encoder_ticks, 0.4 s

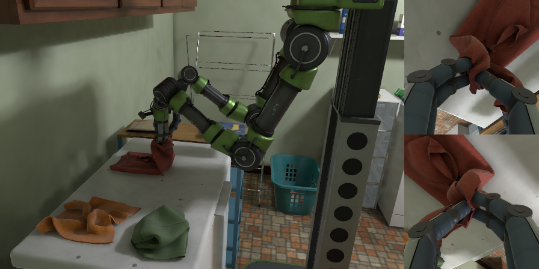R joints -11 16 111 28 -86 152, 574 -56 1005, 7 12 -99, -66 -74 -14, 0, tips 0 -9 146, 12 7 147, -12 7 147. L joints -11 17 109 30 -87 149, 577 49 1004, 7 -13 -99, 61 -78 14, 0, tips 0 8 143, 12 -8 145, -12 -7 145. Torso joints 649. Base. Camera 184 1230 1496, 18 -92 -36, -98 -19 2
1921,2231,3310,2365,1066,3777,0,0,-9,146,12,7,147,-12,7,147,1918,2242,3292,2388,1060,3746,0,0,8,143,12,-8,145,-12,-7,145,649,0,0,2048

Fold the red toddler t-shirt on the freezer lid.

1938,2301,3185,2378,1118,3731,0,0,7,137,12,-6,141,-12,-6,141,1931,2314,3164,2398,1111,3702,0,0,0,139,12,-1,142,-12,0,142,649,0,0,2048
